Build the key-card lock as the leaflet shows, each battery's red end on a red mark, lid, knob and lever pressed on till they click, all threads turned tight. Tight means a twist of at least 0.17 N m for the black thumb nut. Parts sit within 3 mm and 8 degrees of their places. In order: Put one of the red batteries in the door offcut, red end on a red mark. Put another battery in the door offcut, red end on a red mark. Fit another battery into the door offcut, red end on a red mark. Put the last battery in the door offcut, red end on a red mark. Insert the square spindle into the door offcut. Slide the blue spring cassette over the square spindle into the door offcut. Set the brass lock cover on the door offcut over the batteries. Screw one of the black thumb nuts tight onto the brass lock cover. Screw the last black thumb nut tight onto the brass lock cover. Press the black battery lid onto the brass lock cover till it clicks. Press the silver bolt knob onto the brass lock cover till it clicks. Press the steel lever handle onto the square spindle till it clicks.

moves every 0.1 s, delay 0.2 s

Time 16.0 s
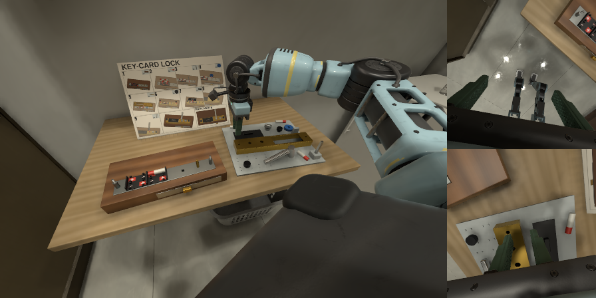C543 R516597374501600499482501598031e582540337 L427547254500600501576500565110e388510189 E460543

R543500531501503500500
R543501531
R544501531500503499500
R544502531500503499500
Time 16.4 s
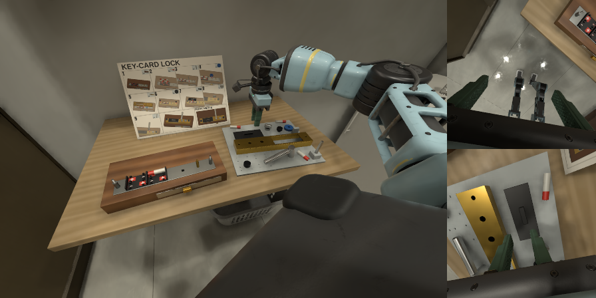C543 R535597387500600499487501599031e590541334 L427547254500600501576500565110e388510189 E460543

R543505530500503500500
R541509529500503500500
R536512526501503500500
R529514521501502499500
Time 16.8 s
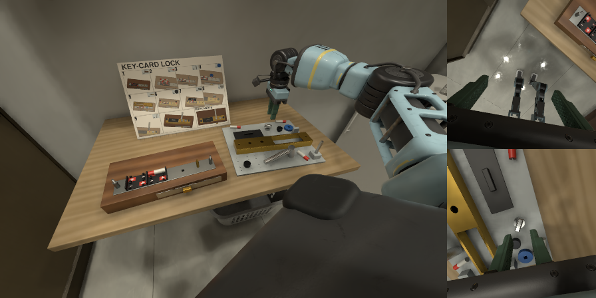C543 R554598401500600499491501600031e591542334 L427547254500600501576500565110e388510189 E460543

R521513515
R512509509500501500500
R506505505
R502502502
